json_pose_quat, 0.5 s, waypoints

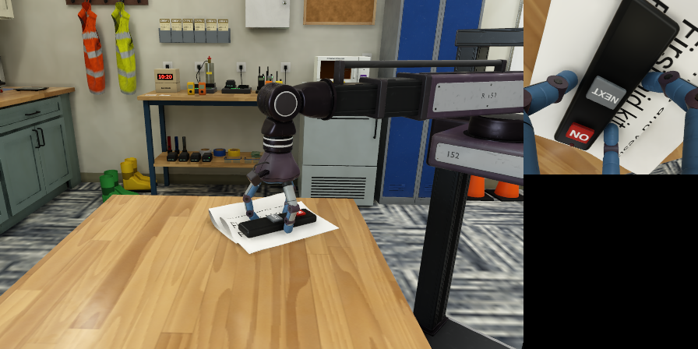R 609 -238 916, 0 0 -100, -25 -97 0, 72, tips 0 -45 147, 37 22 146, -38 23 147. Camera 1148 289 1260, -65 -69 -31, -73 68 1
{"arm": {"position": [0.609, -0.238, 0.916], "rotation": [0.000, 0.992, -0.128, -0.001], "gripper": 0.072, "thumb": [0.000, -0.045, 0.147], "index": [0.037, 0.022, 0.146], "middle": [-0.038, 0.023, 0.147]}}

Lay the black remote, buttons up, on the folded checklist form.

{"arm": {"position": [0.609, -0.238, 0.932], "gripper": 0.078, "index": [0.043, 0.024, 0.147], "middle": [-0.040, 0.023, 0.147]}}
